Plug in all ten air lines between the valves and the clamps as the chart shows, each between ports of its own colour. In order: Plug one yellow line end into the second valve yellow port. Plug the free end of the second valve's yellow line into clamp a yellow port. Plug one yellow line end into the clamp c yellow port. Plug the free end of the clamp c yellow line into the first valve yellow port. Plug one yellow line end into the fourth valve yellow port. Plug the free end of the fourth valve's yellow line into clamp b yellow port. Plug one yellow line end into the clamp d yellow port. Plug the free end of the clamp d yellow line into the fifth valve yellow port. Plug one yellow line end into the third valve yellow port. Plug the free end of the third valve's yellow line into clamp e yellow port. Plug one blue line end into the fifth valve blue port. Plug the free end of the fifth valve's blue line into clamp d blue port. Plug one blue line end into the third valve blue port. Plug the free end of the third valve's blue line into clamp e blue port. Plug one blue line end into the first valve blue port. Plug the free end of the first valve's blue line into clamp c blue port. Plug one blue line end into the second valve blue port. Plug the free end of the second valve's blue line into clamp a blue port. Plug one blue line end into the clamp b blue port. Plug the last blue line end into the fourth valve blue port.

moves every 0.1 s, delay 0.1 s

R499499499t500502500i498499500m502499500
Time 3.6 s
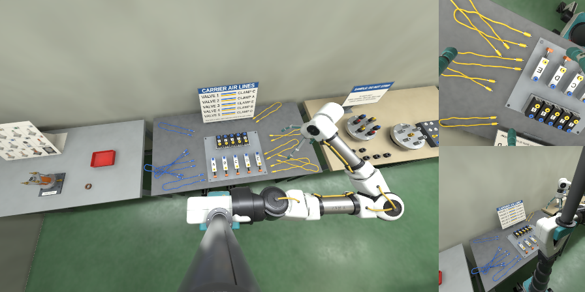C568 R605698336500600500400500496175t500404700i583548700m417548700e642647256 E498569

Rt500505500i495497501m505497501
Rt500517504i480488506m520488506
Rt500518504i480488505m520488505
Rt500517503i480488504m520488504
R498498498t500511501i480489503m520489503
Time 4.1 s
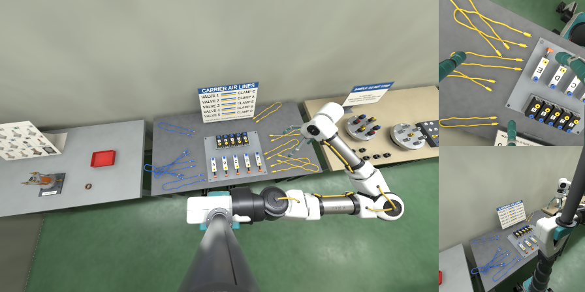C568 R605698336500600500400500496135t500423703i563536705m437536705e642647256 E498569

Rt500509500i480489502m520489502
Rt500509499i480489500m520489500
Rt500508499i482490499m518490499
Rt500508499i486492498m514492498
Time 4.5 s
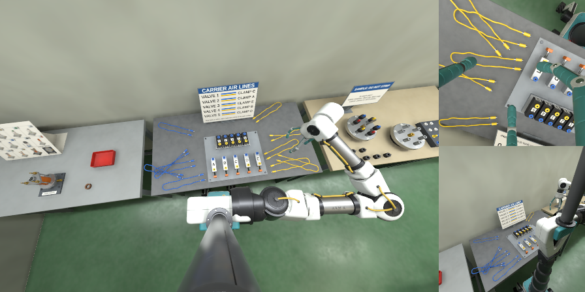C568 R605698336500600500400500496094t500434704i541524707m459524707e642646256 E498569

Rt500509498i489494497m511494497
Rt500508498i492495497m508495497
Rt500508498i493496497m507496497
Rt500507498i493496496m507496496
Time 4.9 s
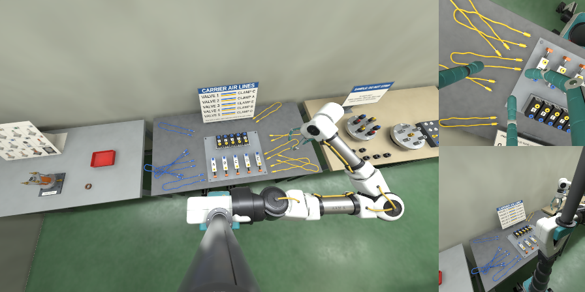C568 R605698336500600500400500496061t500446701i525514703m475514703e642646256 E498569

hold
hold
hold
R497498498
R497497498
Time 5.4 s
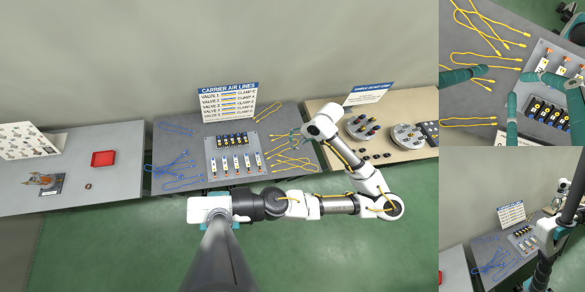C568 R605698336500600500400500496045t500453699i517510700m483510700e642646256 E498569

hold
hold
hold
hold
B501494502
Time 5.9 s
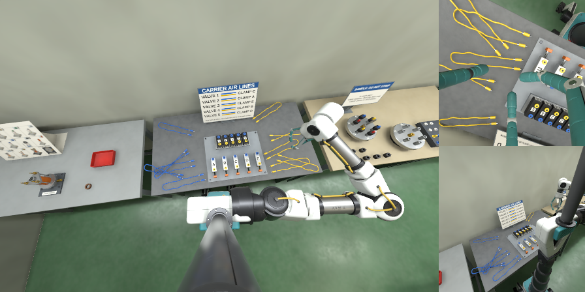C568 R604697336500600500400500496045t500453699i517510700m483510700e642646256 E498569

B503482506
B505469511
B507458515
B508450518
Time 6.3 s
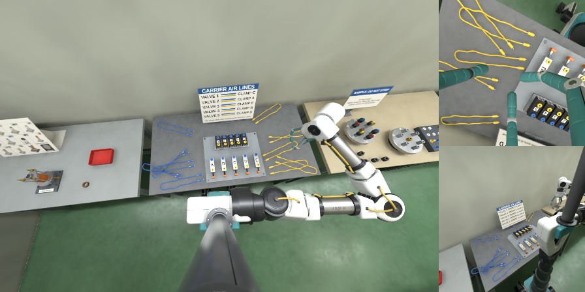C568 R608696336501600500400501496045t500453699i517510700m483510700e645646254 E498569

B509447519
B509450518
B508456516
B506466513
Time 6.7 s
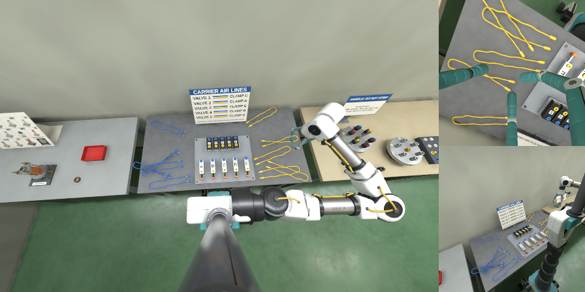C568 R605698336499600500400499496045t500453699i517510700m483510700e639646253 E498569

B504478509
hold
hold
hold
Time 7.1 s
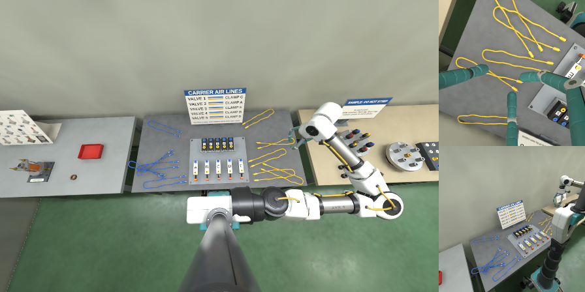C568 R601698335500600500400500496045t500453699i517510700m483510700e638647257 E498569

hold
hold
hold
hold
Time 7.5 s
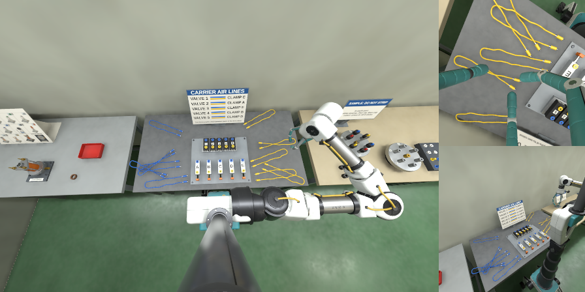C568 R604697336500600500400500496045t500453699i517510700m483510700e643647256 E498569

hold
hold
hold
hold
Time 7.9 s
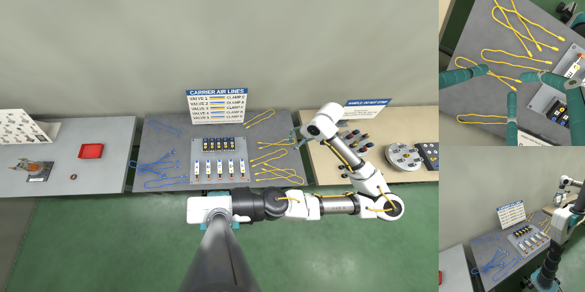C568 R604697336500600500400500496045t500453699i517510700m483510700e642646256 E498569

R498499499500502500500
R498501500500505500500
R497502501500507500500
R497502502500509500500
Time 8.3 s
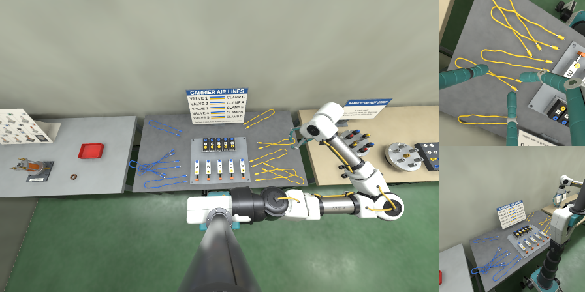C568 R604698336500600500400500500045t500453699i517510700m483510700e642647256 E498569

R496504503500512500500
R495505504500516500500
R494507506500520499500
R493508507500522499500
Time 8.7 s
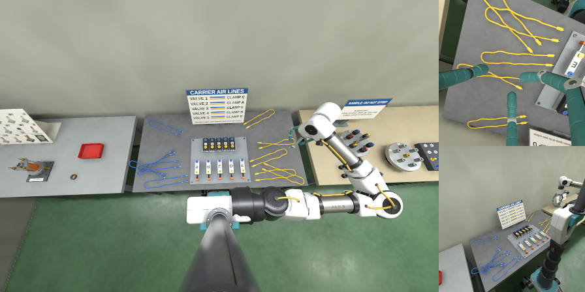C568 R603700338500600500401500515045t500453699i517510700m483510700e642647257 E498569

R493509507500523499500
R493509506501524500500
R494508506501524500500
R494508506500524500500
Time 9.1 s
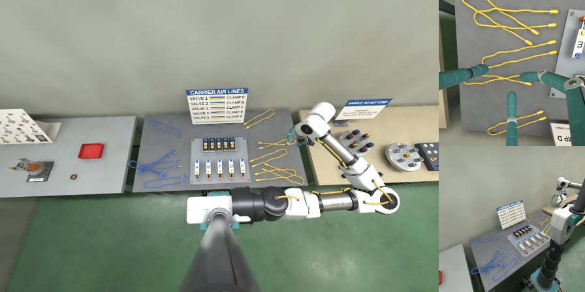C568 R601703340501600500409501542045t500453699i517510700m483510700e642648260 E498569

R494508507500524500500
R493509507500523500500
R493508507500523499500
R493508506500523499500
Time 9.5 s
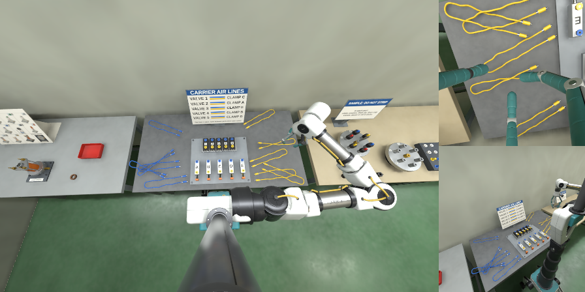C568 R600706343500600499424501565045t500453699i517510700m483510700e642649263 E498569

R494508507500524499500
R494509507500524500500
R494509507500524500500
R493509506500524500500
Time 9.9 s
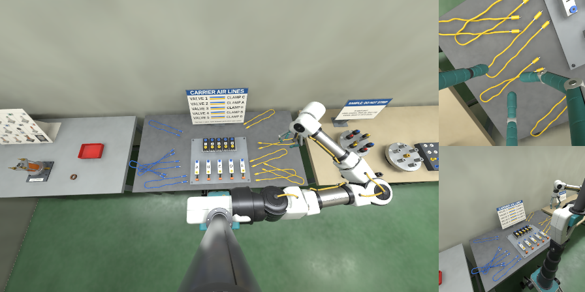C568 R598710346501600499449502586045t500453699i517510700m483510700e641651268 E498569

R493509506500523500500
R493508507500523500500
R494508507501523500500
R494508507500524500500
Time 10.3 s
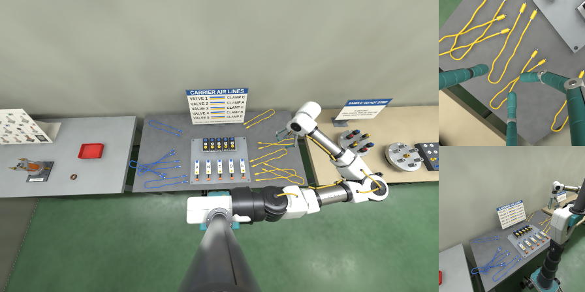C568 R596714349500600498475502597045t500453699i517510700m483510700e641653271 E498569

R494509506500524500500
R494509507500524500500
R494509507500523499500
R494508507500523499500
